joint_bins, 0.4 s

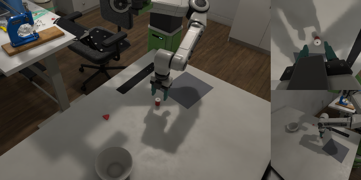R joints -133 85 112 118 -75 -73 4, 419 330 878, 0 0 -100, 14 -99 0, 56. Torso joints 452. Camera 1110 759 1690, -55 -47 -70, -65 76 0

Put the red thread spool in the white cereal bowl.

128 127 130 128 130 129 127 152 128
